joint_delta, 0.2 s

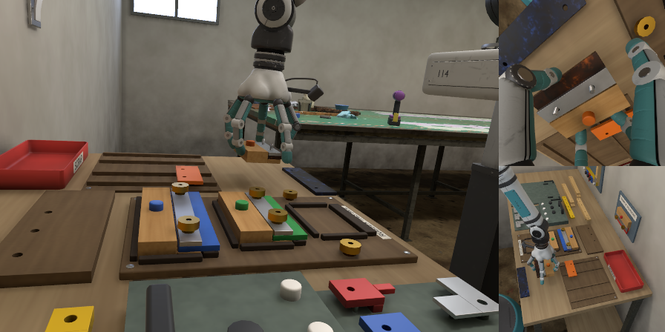R joints 21 31 122 3 24 -25, 477 -153 66, 5 0 -100, 100 2 5, 88, tips 0 -55 147, 89 -29 145, 31 40 146, -31 40 146, -98 -32 141. Torso joints 782. Base. Camera 672 542 195, -24 -94 -23, -97 23 8

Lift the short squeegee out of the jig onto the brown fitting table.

R513530482495487492485t500517497i500500500m500488498r500488498l498499499 B500500500
